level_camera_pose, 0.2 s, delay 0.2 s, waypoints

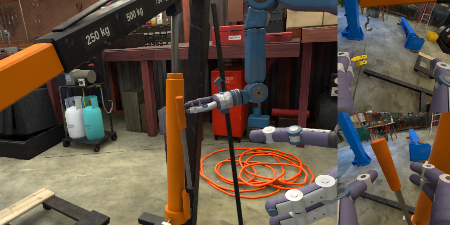R 57 271 908, -98 17 -6, -4 13 99, 55, tips 0 -37 145, 12 35 146, -12 35 146. L 113 174 302, -95 24 19, 15 -17 97, 126, tips 0 75 145, 12 -74 147, -12 -74 147. Camera 1241, -2 29 96, 100 7 0
R514568477402517494496513599055t500500500i500500500m500500500 L528543325405524519515483597126t500500500i500500500m500500500

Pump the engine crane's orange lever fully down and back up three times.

R510570475401503485485494599054t500499500
